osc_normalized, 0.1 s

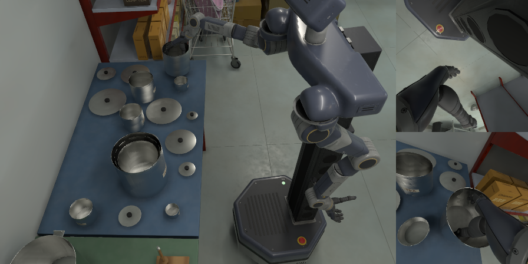R 454 -634 932, 3 23 -97, 84 -53 -10, 96, tips 15 17 126, 23 132 105, 3 132 108, -11 133 103, -29 122 87. L -210 193 646, -98 -1 -19, -19 0 98, 96, tips 15 21 118, 21 -115 119, 4 -115 120, -13 -116 117, -28 -113 96. Base. Camera 437 828 2051, -2 -64 -77, -99 11 -7

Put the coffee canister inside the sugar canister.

[0.000, 0.001, 0.008, 0.000, 0.000, 0.000, -1.00, 0.000, 0.000, 0.000, -0.003, -0.006, 0.006, 0.000, 0.000, 0.000, 0.000, 0.000, 0.000, 0.000, 0.000, 0.000, 0.000, 0.000, 0.000, 0.000, 0.000, 0.000, -1.00, 0.000, 0.000, 0.000, 0.000, 0.000, 0.000, 0.000, 0.000, 0.000, 0.000, 0.000, 0.000, 0.000, 0.000, 0.000, 0.000, 0.000, 0.000]
